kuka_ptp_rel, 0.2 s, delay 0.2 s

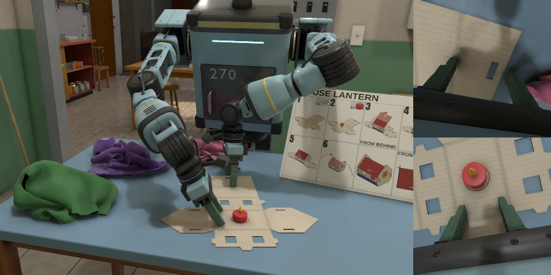R joints 85 4 -81 43 -82 66 -74, 568 27 17, -12 49 -86, 97 25 0, 52. L joints 108 10 -123 112 -107 61 33, 337 25 15, 4 1 -100, -96 -28 -4, 80. Torso joints 466. Base. Camera 1328 152 490, -92 -19 -33, -21 98 2

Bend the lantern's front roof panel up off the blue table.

R: PTP_REL {A1 0.00, A2 -0.08, A3 0.02, A4 -0.17, A5 0.03, A6 0.03, A7 -0.10}
R: GRIP(51.6)
L: PTP_REL {A1 0.00, A2 0.22, A3 0.04, A4 -0.58, A5 0.34, A6 -0.14, A7 -0.88}
